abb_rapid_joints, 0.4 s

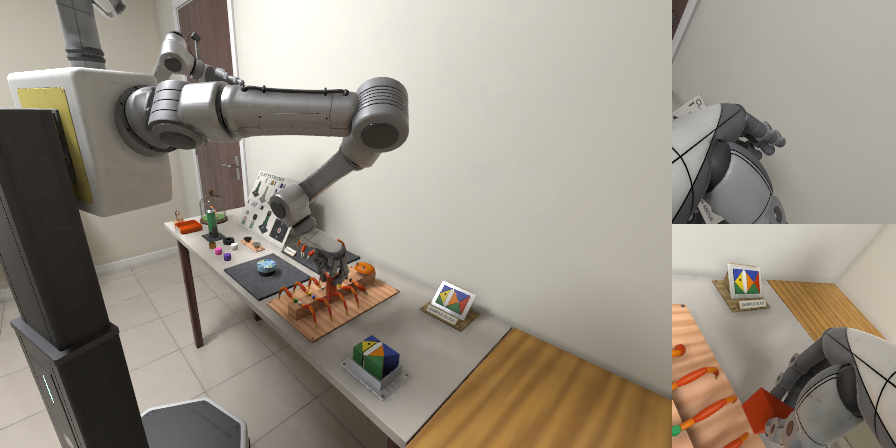R joints 60 84 -102 135 -140 89 -22, 325 -439 136, 1 0 -100, 20 -98 0, 16, tips 16 34 134, 25 66 135, 7 66 135, -11 47 60. L joints 69 53 -18 126 -123 90 -40, 573 70 633, 45 -84 -29, -79 -53 31, 104, tips 9 10 133, 25 -112 135, 6 -113 135, -11 -113 131. Torso joints 859. Base. Camera -318 -827 570, 81 47 -35, 51 -86 2
T_ROB_R: MoveAbsJ [59.8,83.6,-101.6,134.6,-139.8,89.1,-22.3], vmax, fine, tool0;
T_ROB_R: g_MoveTo 15.7;
T_ROB_R: Set_thumb [15.9,34.2,134.0];
T_ROB_R: Set_index [25.1,66.0,135.2];
T_ROB_R: Set_middle [6.8,66.0,135.1];
T_ROB_R: Set_ring [-10.7,46.6,60.5];
T_ROB_L: MoveAbsJ [68.8,53.4,-18.4,125.5,-123.0,90.1,-39.6], vmax, fine, tool0;
T_ROB_L: g_MoveTo 103.7;
T_ROB_L: Set_thumb [8.8,9.9,133.1];
T_ROB_L: Set_index [24.9,-112.5,134.8];
T_ROB_L: Set_middle [6.5,-112.5,135.3];
T_ROB_L: Set_ring [-11.4,-113.1,131.3];
Set_torso [859.3];
Set_base [0.0,0.0,0.0];

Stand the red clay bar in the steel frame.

T_ROB_R: MoveAbsJ [55.5,96.9,-102.9,129.7,-138.8,78.1,-24.1], vmax, fine, tool0;
T_ROB_R: g_MoveTo 0.7;
T_ROB_R: Set_thumb [15.4,44.2,131.2];
T_ROB_R: Set_index [24.4,60.7,133.5];
T_ROB_R: Set_middle [6.1,60.7,133.1];
T_ROB_R: Set_ring [-10.7,45.9,60.8];
T_ROB_L: MoveAbsJ [68.8,53.4,-18.5,125.5,-123.1,90.2,-39.6], vmax, fine, tool0;
Set_base [-0.2,-0.1,0.0];
